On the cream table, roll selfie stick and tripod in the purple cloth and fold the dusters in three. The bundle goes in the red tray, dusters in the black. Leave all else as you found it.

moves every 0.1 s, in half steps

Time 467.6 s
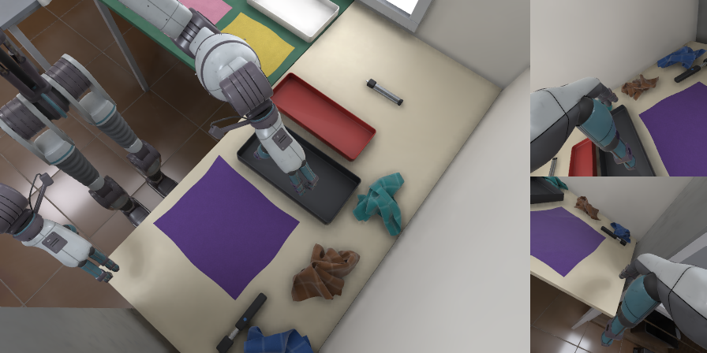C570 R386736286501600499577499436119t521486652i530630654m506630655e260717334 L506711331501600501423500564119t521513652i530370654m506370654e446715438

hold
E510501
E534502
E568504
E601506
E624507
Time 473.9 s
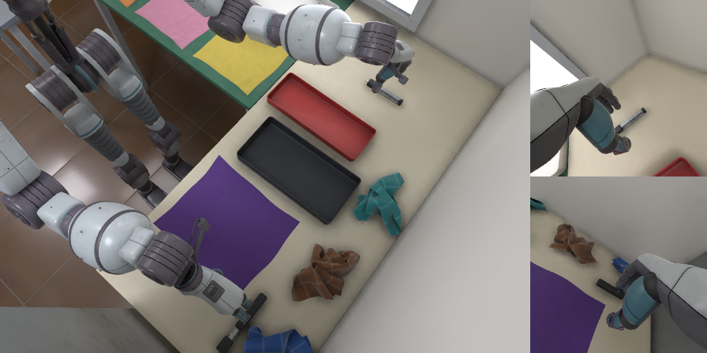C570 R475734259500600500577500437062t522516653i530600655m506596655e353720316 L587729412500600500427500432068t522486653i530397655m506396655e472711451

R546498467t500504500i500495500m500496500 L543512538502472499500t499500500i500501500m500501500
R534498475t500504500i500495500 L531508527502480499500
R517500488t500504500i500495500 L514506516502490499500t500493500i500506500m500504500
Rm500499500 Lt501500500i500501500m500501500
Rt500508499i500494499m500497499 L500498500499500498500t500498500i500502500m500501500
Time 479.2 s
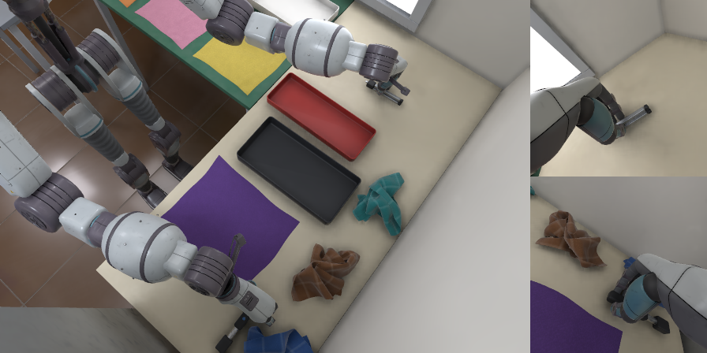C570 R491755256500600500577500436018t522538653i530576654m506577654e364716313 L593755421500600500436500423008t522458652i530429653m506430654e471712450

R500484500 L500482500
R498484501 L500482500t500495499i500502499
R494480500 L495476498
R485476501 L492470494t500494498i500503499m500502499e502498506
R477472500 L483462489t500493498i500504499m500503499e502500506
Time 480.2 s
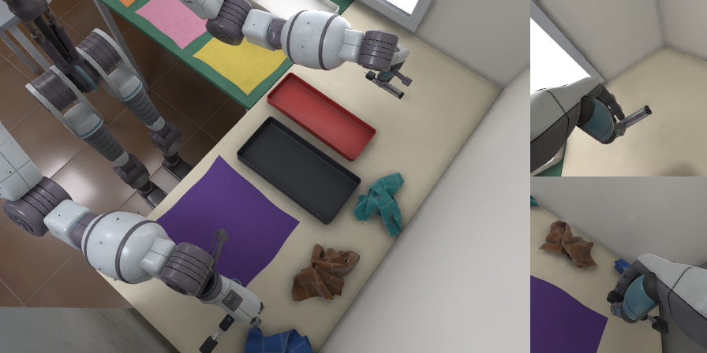C570 R482742256501600500577500436018t522538653i530576654m506577654e358717311 L587737416501600500436500423006t522456652i530429654m506430654e471712450

R489492500 L492488496t501488497i499508498
R496494499 Lt501487496i499508497m500506497
L500500500t501485495i500510496m500507497
hold
Lt502483494i500511496
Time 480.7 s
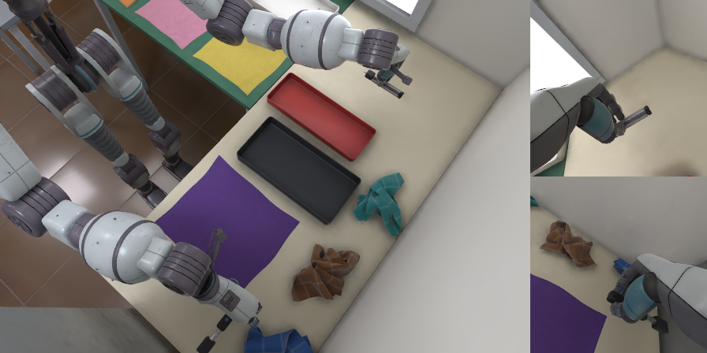C570 R481741256500600500577500436018t522538653i530576654m506577654e357717311 L586736416500600500436500423005t522455652i530430654m505430654e471712449

L495502498
L489502493500504500500t502482494i500512496m501508497
L477500483500508500500
L463498473500514500500t502480493i499513495m501509496
L448498461500520500500
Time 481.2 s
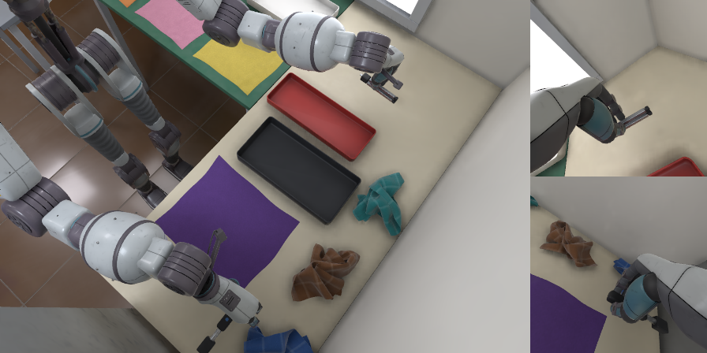C570 R482741256500600500577500436018t522538653i530576654m506577654e357717311 L581736412500600500431500428004t522455652i530430654m506430655e468714450

L438500456500524500500t502478492i499514494e462520520
L434500451500526500500e463520522
L433500449500528500500
L431502448499528503500
L433500447499526503500
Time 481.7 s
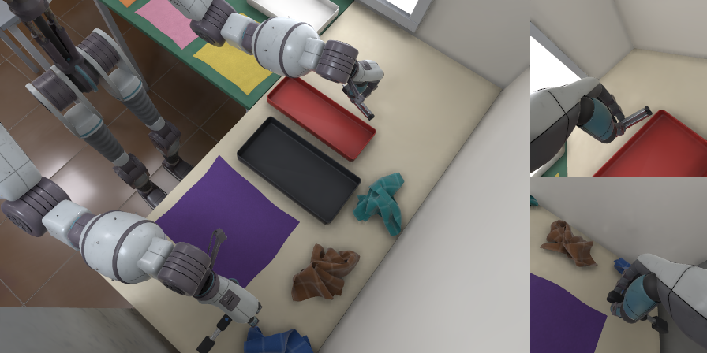C570 R481741256500600500577500436018t522538653i530576654m506577654e357717311 L566736401500600501417501444004t522455652i530431654m506430655e458719455

L433498449498526501500
L431500450500526500500e468512518
L431500450500528500500
L433498449499528503500
L433502449499526503500
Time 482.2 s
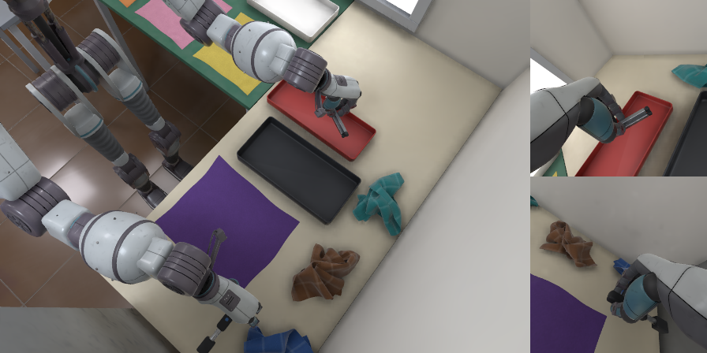C570 R481741256500600500577500436018t522538653i530576654m506577654e357717311 L549736388501600501406501465004t522455652i530431654m506430655e450722458

L433500449499526503500
L431500450500526500500e479508512
L433498449500528500500
L432500452498528501500
L433500449499526503500
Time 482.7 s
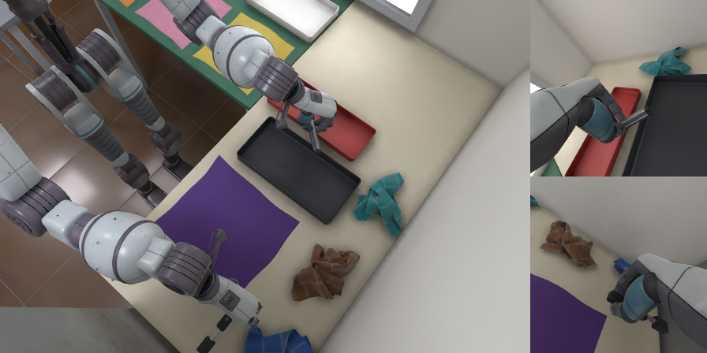C570 R481741256500600500577500436018t522538653i530576654m506577654e357717311 L530736374501600500400501490004t522455652i530431654m506430655e444725460

L431500450499526503500
L433500447498526501500e487504505
L433500449498528501500
L433500449500528500500
L432500452501526502500
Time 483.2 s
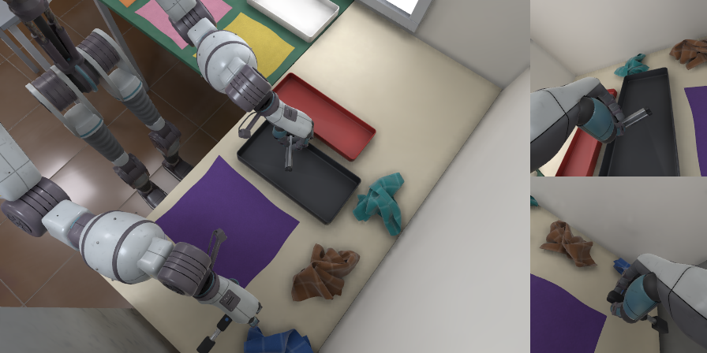C570 R481741256500600500577500436018t522538653i530576654m506577654e357717311 L515736362501600500401500511004t522455652i530431654m506430655e440726461

R500500500 L434500451498524501500
L438502452498522501500
L442506455498520501500
L444508456501518502500e492504490
L447510459501516502500e492504490
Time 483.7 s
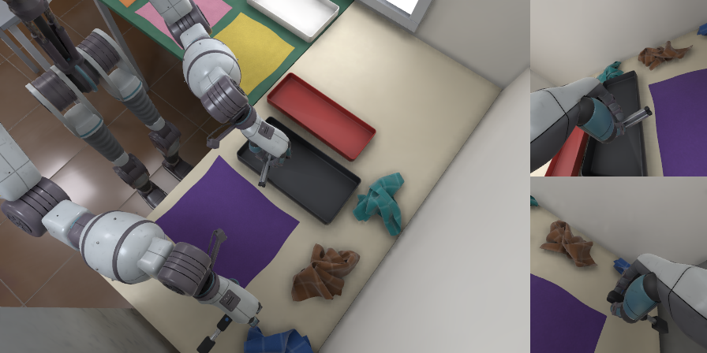C570 R481741256500600500577500436018t522538653i530576654m506577654e357717311 L499737350500600500405500530004t522455652i530431654m506430655e437727458

L449510459500514500500e491504486
L447510459498514501500e486506486
L447510459498514501500e486504486
L447510459498514501500e486504484
L447508459498514501500e487504481
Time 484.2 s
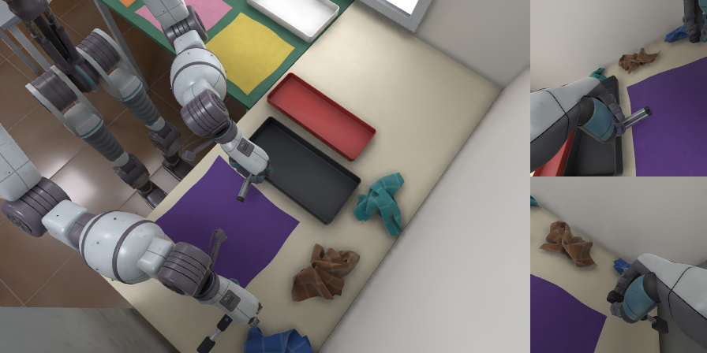C570 R482741256500600500577500436018t522538653i530576654m506577654e357717311 L486740340501600500409500541004t522455652i530431654m506430655e434728455

L448512461501514502500e487504481
L450510460500512500500m500510495e489504481
L449508457500514500500e498500482
L447512459500514500500e524494489
L448510461498514501500e530492489
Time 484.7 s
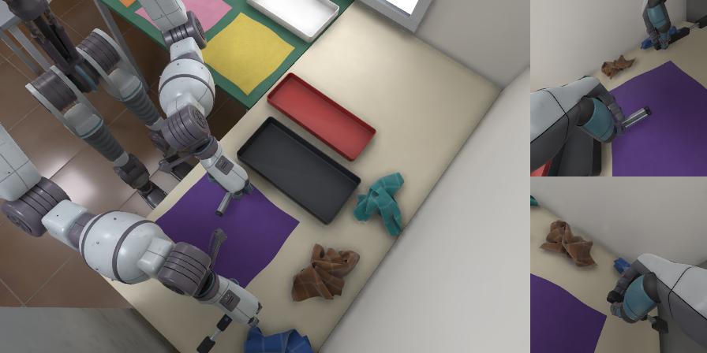C570 R481741256500600500577500436018t522538653i530576654m506577654e357717311 L472743328501600501415501553004t522455652i529430654m505431655e434728450

L450510460499514503500e514496485
L447512459499514503500e494502477
L450510460500514500500e503500478
L454512465500512500500e524494485
L467512473498508501500e533490491
